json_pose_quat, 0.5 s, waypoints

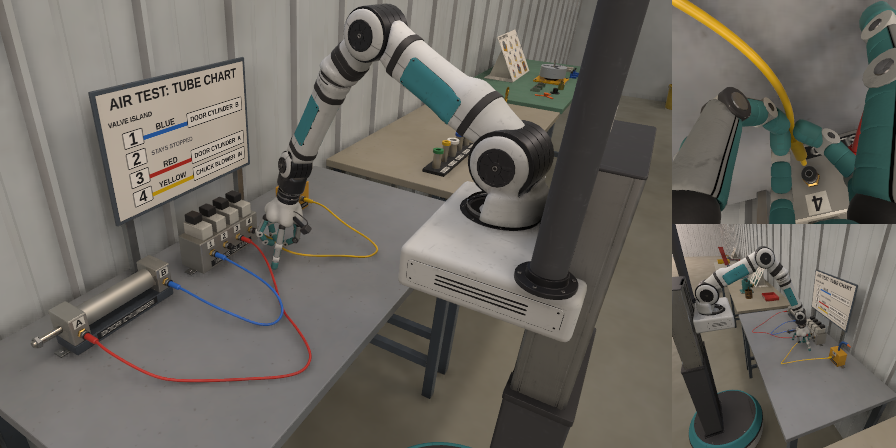R 645 -70 32, 23 6 -97, 93 28 23, 2, tips 0 -5 133, 89 -29 145, 11 11 133, -6 3 134, -89 -29 145. Base. Camera -104 882 771, 44 -75 -49, -85 -52 3
{"arm": {"position": [0.645, -0.070, 0.032], "rotation": [0.073, 0.593, 0.797, 0.092], "gripper": 0.002, "thumb": [0.000, -0.005, 0.133], "index": [0.089, -0.029, 0.145], "middle": [0.011, 0.011, 0.133], "ring": [-0.006, 0.003, 0.134], "little": [-0.089, -0.029, 0.145]}, "base": [0.000, 0.000, 0.000]}

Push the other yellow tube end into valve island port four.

{"arm": {"position": [0.649, -0.069, 0.031], "rotation": [0.082, 0.595, 0.792, 0.104], "gripper": 0.000, "thumb": [0.000, 0.005, 0.125], "index": [0.088, -0.029, 0.146], "middle": [0.003, 0.004, 0.126], "ring": [0.004, -0.005, 0.127], "little": [-0.088, -0.029, 0.145]}}
